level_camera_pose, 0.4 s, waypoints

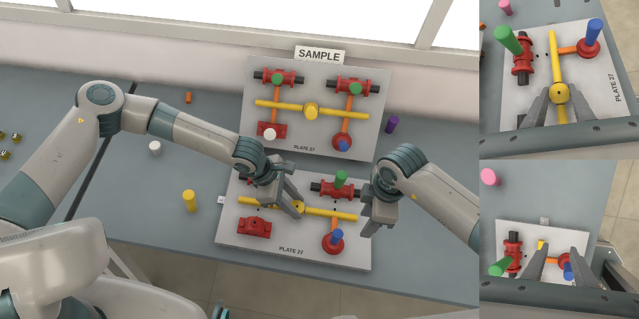R 292 857 388, 0 100 0, -20 0 -98, 46. L 137 927 470, 54 84 -11, -19 0 -98, 42. Base. Camera 964, -2 83 56, 100 2 0
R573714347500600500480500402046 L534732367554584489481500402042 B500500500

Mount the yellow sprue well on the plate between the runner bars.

L534733367552584489481499402052
